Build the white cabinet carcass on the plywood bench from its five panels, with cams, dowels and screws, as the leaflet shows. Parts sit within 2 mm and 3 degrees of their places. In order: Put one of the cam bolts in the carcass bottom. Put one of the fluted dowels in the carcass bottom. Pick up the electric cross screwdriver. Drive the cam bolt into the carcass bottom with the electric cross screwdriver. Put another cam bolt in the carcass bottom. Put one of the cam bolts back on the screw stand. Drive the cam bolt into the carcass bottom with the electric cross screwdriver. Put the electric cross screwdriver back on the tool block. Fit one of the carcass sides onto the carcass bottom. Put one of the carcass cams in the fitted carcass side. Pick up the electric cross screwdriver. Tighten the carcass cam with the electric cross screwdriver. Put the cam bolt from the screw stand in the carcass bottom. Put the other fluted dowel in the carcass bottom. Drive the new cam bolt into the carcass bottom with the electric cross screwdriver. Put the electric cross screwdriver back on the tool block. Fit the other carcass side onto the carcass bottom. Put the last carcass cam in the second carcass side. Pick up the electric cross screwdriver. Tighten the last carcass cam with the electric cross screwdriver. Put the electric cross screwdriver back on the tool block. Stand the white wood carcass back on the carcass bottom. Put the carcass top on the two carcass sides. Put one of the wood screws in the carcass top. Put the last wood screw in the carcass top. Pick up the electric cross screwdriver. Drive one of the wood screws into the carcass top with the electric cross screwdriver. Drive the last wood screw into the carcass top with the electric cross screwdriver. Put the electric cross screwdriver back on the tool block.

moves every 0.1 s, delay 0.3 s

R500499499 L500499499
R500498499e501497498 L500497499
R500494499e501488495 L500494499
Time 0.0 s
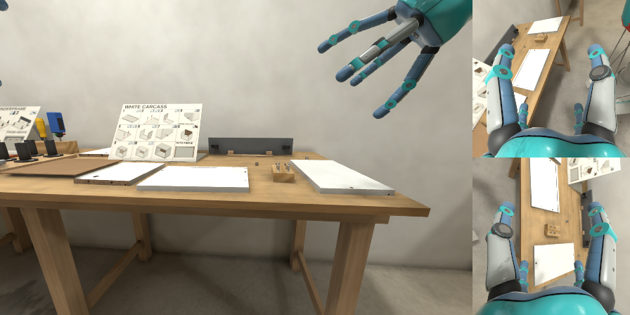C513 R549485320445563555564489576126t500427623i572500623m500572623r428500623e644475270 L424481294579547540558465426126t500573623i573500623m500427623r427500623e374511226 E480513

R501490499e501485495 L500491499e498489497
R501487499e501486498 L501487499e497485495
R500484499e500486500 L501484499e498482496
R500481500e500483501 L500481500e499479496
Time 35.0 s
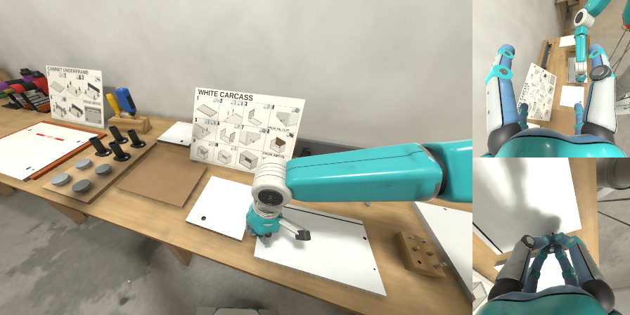C541 R517610293501600500401500483001t500493623i507500623m500507623r493500623e578523272 L456470320588547507525465410126t500573623i573500623m500427623r427500623e379492271 E502542

R498497498i488498493r511498494
R499499498i488498493r511498494
R499502499i488498494r511498494
R500503500i488498493r511498493
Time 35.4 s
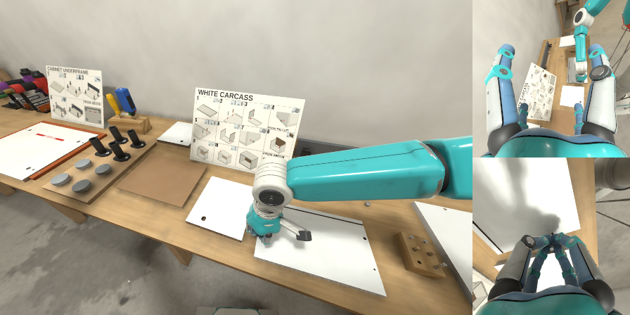C541 R517609292501600500401501483001t500493623i508500623m500507623r493500623e578522272 L456470320588547506525465410126t500573623i573500623m500427623r427500623e379493271 E502542

R500503499i488498493r511498493
Ri488498493r511498494
Ri489498493r511498494
Ri489498493r511498494
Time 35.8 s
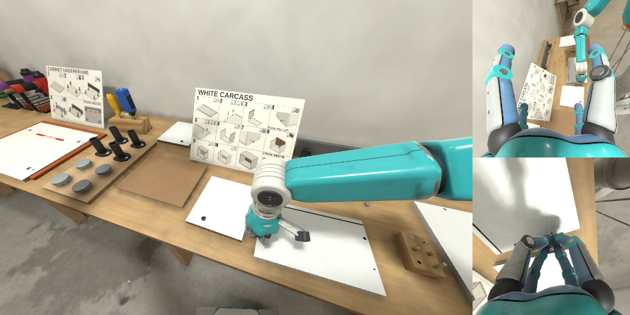C541 R517610292501600500401501483001t500493623i508500623m500507623r493500623e578523272 L456470320588547506525465410126t500573623i573500623m500427623r427500623e379493271 E502542

Ri489498494r511498494
Ri489498494r511498494
R501499499i489498494r511498494
R501496499i488498494r511498494
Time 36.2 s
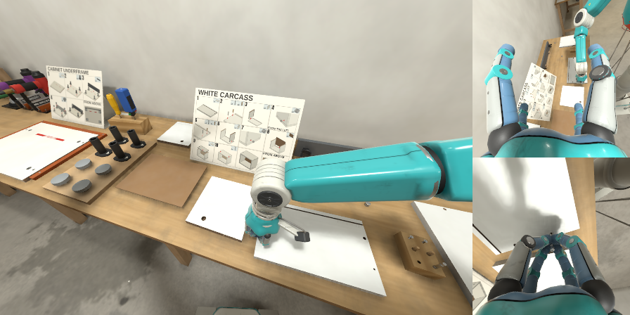C541 R517610292501600500401501483001t500493623i507500623m500508623r493500623e578523272 L456470320588547507525465410126t500573623i573500623m500427623r427500623e379493271 E502542

R501495498i488498494r511498494
R500497498i488498494r511498494
R500500498i488498493r511498494
R500502498i488498493r511498494
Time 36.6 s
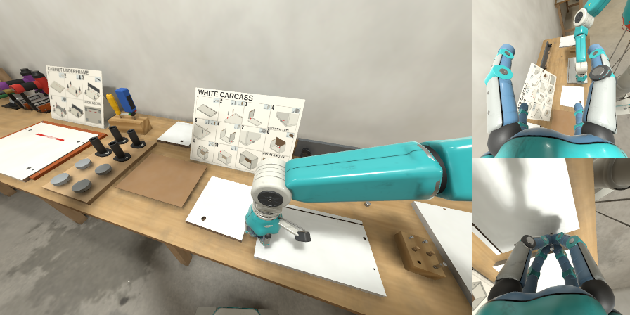C541 R517610292501600500401501483001t500493623i508500623m500508623r493500623e578523272 L456470320588547506525465410126t500573623i573500623m500427623r427500623e379493271 E502542

R501503499i488498493r511498494
R501503500i488498493r511498494
R500502499i488498493r511498494
Ri488498493r511498494
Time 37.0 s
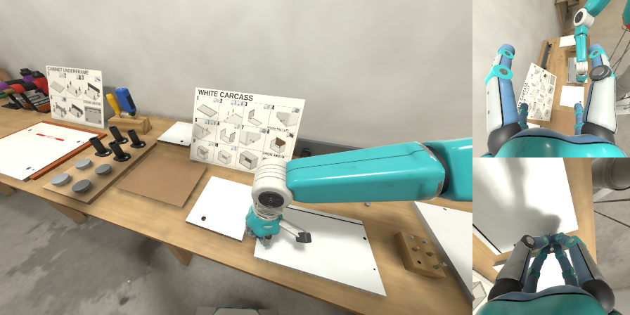C541 R517610292501600500401501483001t500493623i508500623m500508623r493500623e578523272 L456470320588547506525465410126t500573623i573500623m500427623r427500623e379493271 E502542

Ri489498494r511498494
Ri489498494r511498494
R500500499500503500500i489498494r511498494
R501500499501520500500i489498493r511498494
